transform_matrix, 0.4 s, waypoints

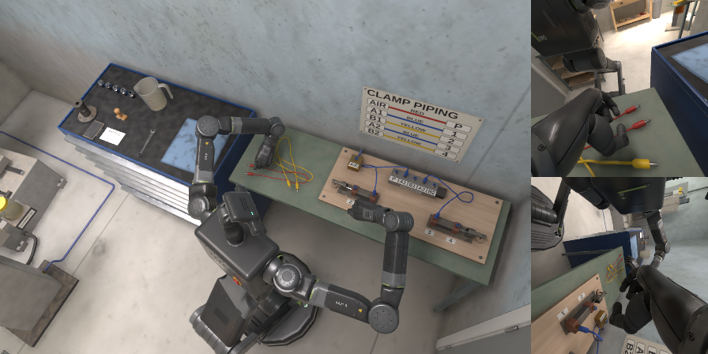R 423 -261 217, 51 35 -79, -57 82 0, 11, tips 17 29 107, 18 66 108, 6 44 75, -10 40 66, -21 39 60. L 384 292 37, -15 34 -93, 91 41 0, 8, tips 18 -31 106, 18 -63 108, 6 -43 74, -10 -41 66, -21 -39 60. Base. Camera -91 -534 1594, 25 42 -87, 66 -73 -16
right matrix: -0.644 -0.572 0.509 0.423 -0.452 0.820 0.351 -0.261 -0.618 -0.004 -0.786 0.217; gripper: 0.011; thumb: 0.017 0.029 0.107; index: 0.018 0.066 0.108; middle: 0.006 0.044 0.075; ring: -0.010 0.040 0.066; little: -0.021 0.039 0.060
left matrix: -0.377 0.913 -0.154 0.384 0.849 0.407 0.337 0.292 0.371 -0.003 -0.929 0.037; gripper: 0.008; thumb: 0.018 -0.031 0.106; index: 0.018 -0.063 0.108; middle: 0.006 -0.043 0.074; ring: -0.010 -0.041 0.066; little: -0.021 -0.039 0.060
base: 0.000 0.000 0.000

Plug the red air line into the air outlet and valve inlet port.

right matrix: -0.644 -0.572 0.509 0.423 -0.451 0.820 0.351 -0.261 -0.618 -0.003 -0.786 0.217; thumb: 0.017 0.028 0.107; little: -0.021 0.039 0.059
left matrix: -0.402 0.903 -0.154 0.383 0.844 0.431 0.321 0.306 0.356 -0.001 -0.935 -0.021; thumb: 0.018 -0.030 0.107
